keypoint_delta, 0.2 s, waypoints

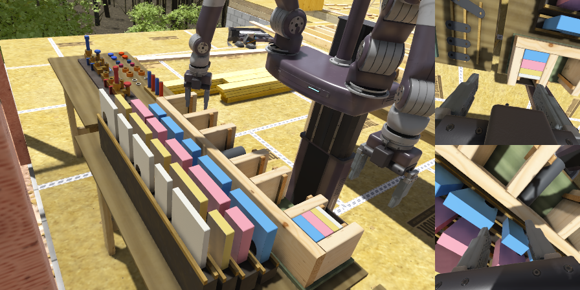R -25 539 1089, 2 100 0, 99 -2 -12, 58. L 403 441 550, 0 100 0, -55 0 84, 94. Base. Camera 841, 5 55 83, 100 -10 0

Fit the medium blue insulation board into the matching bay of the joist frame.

R432542522504500463493501542 L500500500 B500500500
